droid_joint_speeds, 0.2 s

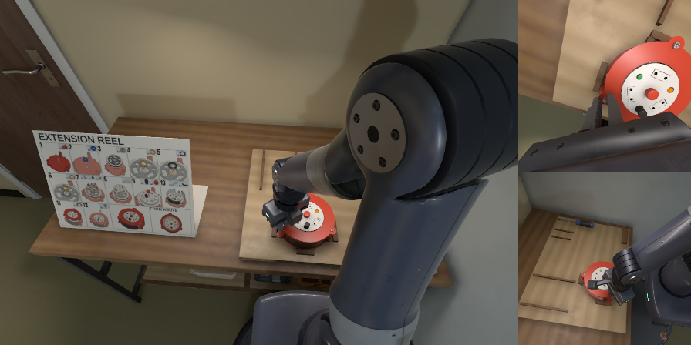R joints -22 23 119 1 38 -15, 338 118 886, 0 2 -100, 59 -81 -1, 14. Torso joints 491. Base. Camera 16 159 1511, 62 4 -78, 7 -100 0

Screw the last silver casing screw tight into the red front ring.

[0.00, 0.00, 0.02, 0.00, -0.02, -2.12, 0.88, 0.000, 0.000, 0.000, 0.00]
